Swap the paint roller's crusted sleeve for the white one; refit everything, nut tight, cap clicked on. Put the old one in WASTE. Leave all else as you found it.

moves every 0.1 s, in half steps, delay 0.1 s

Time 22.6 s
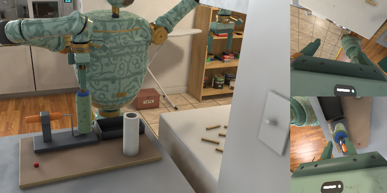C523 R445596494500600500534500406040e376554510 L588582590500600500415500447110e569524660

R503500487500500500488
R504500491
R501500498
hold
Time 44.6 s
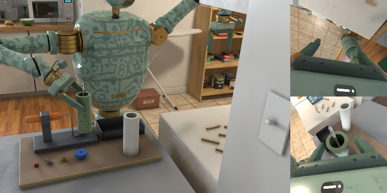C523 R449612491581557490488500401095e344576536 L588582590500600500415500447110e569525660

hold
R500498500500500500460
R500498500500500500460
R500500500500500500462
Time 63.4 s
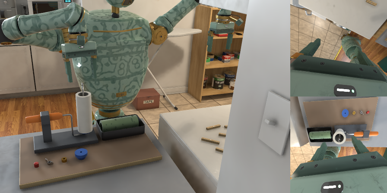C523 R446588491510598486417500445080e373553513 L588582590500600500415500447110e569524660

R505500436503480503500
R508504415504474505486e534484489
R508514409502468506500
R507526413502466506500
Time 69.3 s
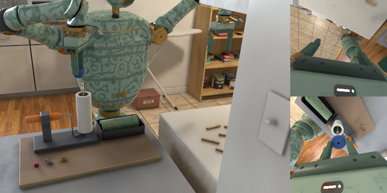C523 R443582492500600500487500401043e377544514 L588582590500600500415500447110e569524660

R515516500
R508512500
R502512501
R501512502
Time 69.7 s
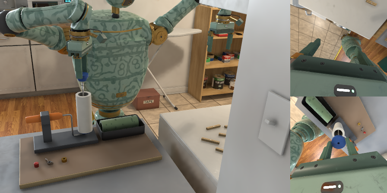C523 R446586492500600500488500401043e378546513 L588582590500600500415500447110e569524660

R500512500
R500512500
R498508501
hold
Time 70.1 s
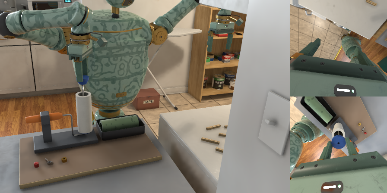C523 R446589492500600500488500401043e378547512 L588582590500600500415500447110e569524660

hold
hold
R501512502
R501530502
R500544500
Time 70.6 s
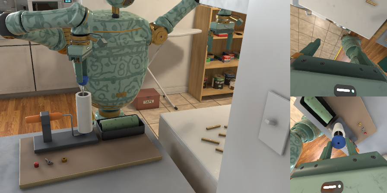C523 R446590492500600500487500401043e378548512 L588582590500600500415500447110e569524660

R498552501
R499548502
R501534502
R500518500
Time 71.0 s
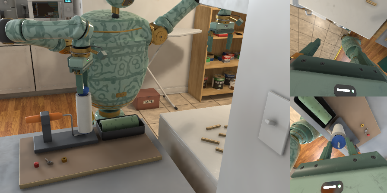C523 R446601492500600500487500401043e377553511 L588582590500600500415500447110e569524660

hold
hold
hold
R500502500500498500521
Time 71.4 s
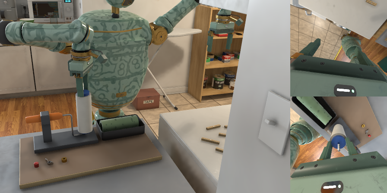C523 R446603492500600500487500401043e377554510 L588582590500600500415500447110e569524660

hold
hold
R499498502
R499488502
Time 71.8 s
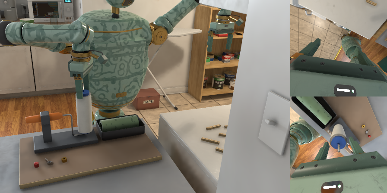C523 R446603492500600500488500401064e377554510 L588582590500600500415500447110e569524660

R500468500
R500456500
R498454501
R499454502
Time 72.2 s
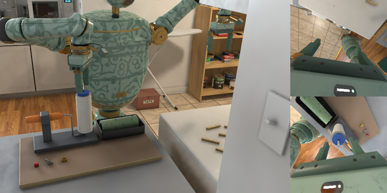C523 R446596492500600500488500401064e377552511 L588582590500600500415500447110e569524660

R501454502
R498458494
R495462483500502500500
R489468461
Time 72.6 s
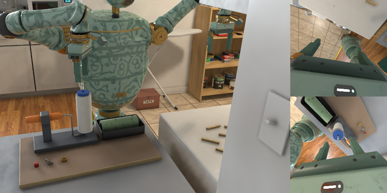C523 R445587491500600500488500401064e378547512 L588582590500600500415500447110e569524660

R480476435
R477506425500500500476
R480552435
R483586447
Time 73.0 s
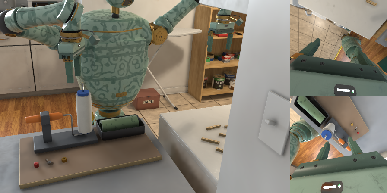C523 R441585478501600501487501401043e380545512 L588582590500600500415500447110e569524660

R485600454
R489604459
R489604461
R490602463e503538489
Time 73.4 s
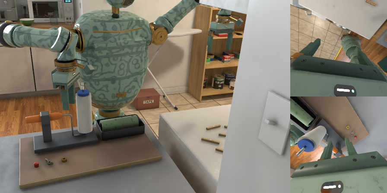C523 R438607467500600501487501401040e380555509 L588582590500600500415500447110e569524660

R490602463
R490600463
R490598463
R492584469498498499500
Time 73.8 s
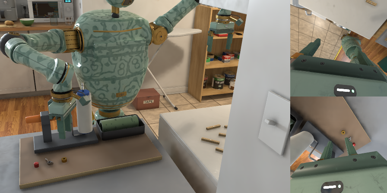C523 R436630459500600501487501401040e382564506 L588582590500600500415500447110e569524660

R494560479
R497536488
hold
hold
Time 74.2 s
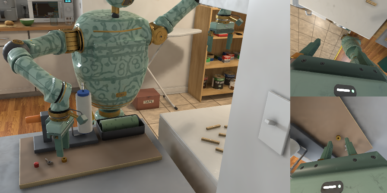C523 R435641454500600500488500401040e385570504 L588582590500600500415500447110e569524660

hold
hold
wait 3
R499518502
R499534502
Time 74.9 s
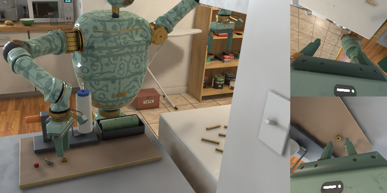C523 R435641454500600499488500401040e385570504 L588582590500600500415500447110e569524660

R500540500
R500536500
R499520502
hold
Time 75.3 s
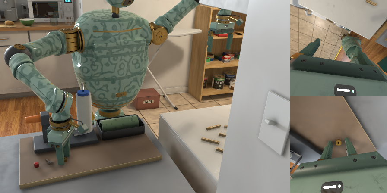C523 R435650455500600500488500401040e386574503 L588582590500600500415500447110e569524660

hold
hold
R500500500500500500460
hold
hold
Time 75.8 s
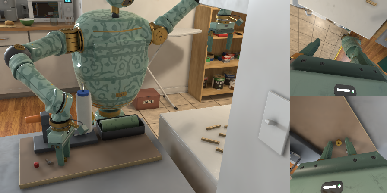C523 R435650455500600500488500401035e386575503 L588582590500600500415500447110e569524660

hold
hold
hold
R500478500
R501456502
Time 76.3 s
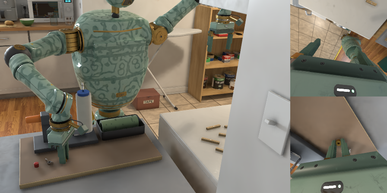C523 R435650455500600500488500401016e386575503 L588582590500600500415500447110e569524660

R502432514
R505414526
R507402533
R509398539502502501500
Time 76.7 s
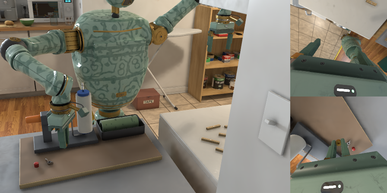C523 R436634458501600499488499401016e382568505 L588582590500600500415500447110e570524660

R509398541
R507398542
R507398542
R510400543e498450515
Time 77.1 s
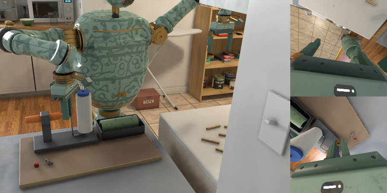C523 R437611467500600500487500401016e379559508 L588582590500600500415500447110e570524660

R514404550
R514410560
R518428574
R518448580
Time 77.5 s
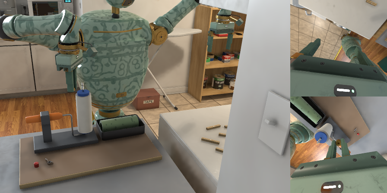C523 R441591479501600500487500401016e378549511 L588582590500600500415500447110e569524660

R515472569
R511490549
R507498525
hold
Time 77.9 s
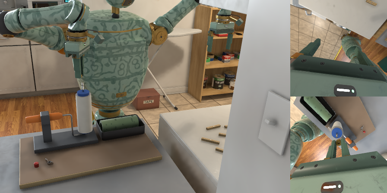C523 R444586492500600500487500401016e377546513 L588582590500600500415500447110e569524660

R501500502
hold
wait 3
R504506501
R509514502
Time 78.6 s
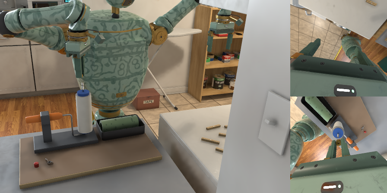C523 R444586492500600500487500401016e377546513 L588582590500600500415500447110e569524660

R509516502
R504514501
R501512502
R500512500
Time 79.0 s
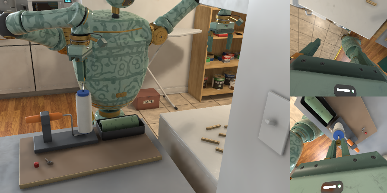C523 R446589492500600500487500401016e378548512 L588582590500600500415500447110e569524660

R500512500
R500512500
hold
hold
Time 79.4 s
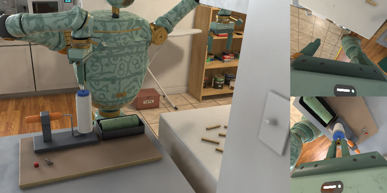C523 R446592492500600500487500401016e378549511 L588582590500600500415500447110e569524660

hold
R499516502
R499532502
R501536502
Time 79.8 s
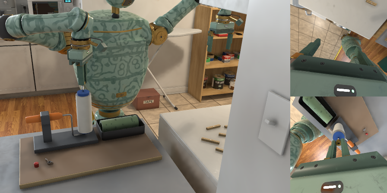C523 R446594492500600500487500401016e378550511 L588582590500600500415500447110e569524660

R501532502
R499520502
hold
hold
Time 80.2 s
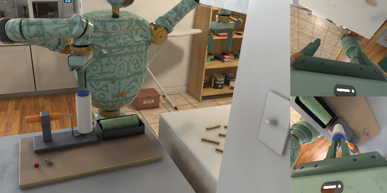C523 R446598492501600499487499401016e377552511 L588582591500600500415500447110e569524660

hold
R498508501
R498500501
hold
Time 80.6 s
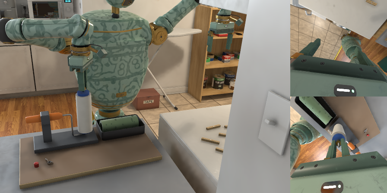C523 R446598492500600499487500401016e377552511 L588583590500600500415500447110e569524660

hold
R500498500
R502498501
R501500502
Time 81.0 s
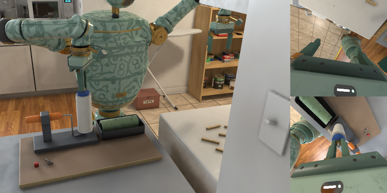C523 R446599492500600500487500401016e377552511 L588582590500600500415500447110e569524660

R499500502
R499500502
R498500501
hold
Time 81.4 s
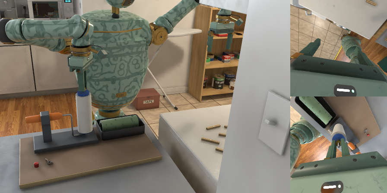C523 R446599492500600500487500401016e377552511 L588582590500600500415500447110e569524660

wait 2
R500500500
R500508500
R501514502
hold
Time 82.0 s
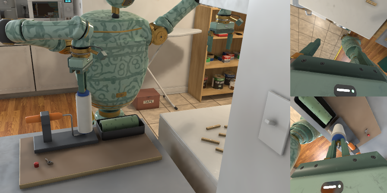C523 R446600492500600500487500401016e377553511 L588582590500600500415500447110e569524660

R498502501
hold
hold
R500502500500500500522
hold
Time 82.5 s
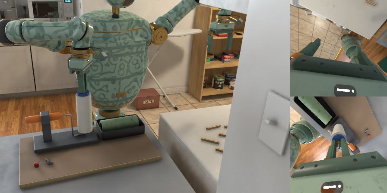C523 R446600492500600500487500401017e377553510 L588582590500600500415500447110e569524660

hold
hold
R498492501
R498476501
R500464500
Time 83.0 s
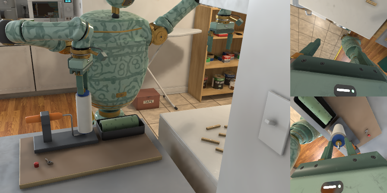C523 R446600492500600500487500401038e377553511 L588582590500600500415500447110e569524660

R501460502
R501460502
R500460500
R494466491
